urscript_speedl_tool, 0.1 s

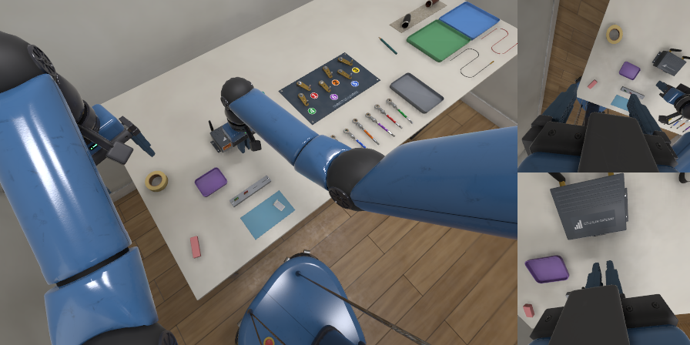R -55 624 374, -1 100 0, 80 1 60, 12. L -259 390 189, 0 100 0, 64 0 77, 94. Base. Camera 1491, -1 91 41, 100 1 0

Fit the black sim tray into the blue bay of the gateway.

speedl(in_tool([-0.018, -0.005, -0.030, 0.00, 0.00, 0.00]), a=5) # right
rq_move(146) # right
speedl(in_tool([0.000, 0.000, 0.000, 0.00, 0.00, 0.00]), a=5) # left
rq_move(0) # left
set_base([-0.003, 0.001, 0.00])
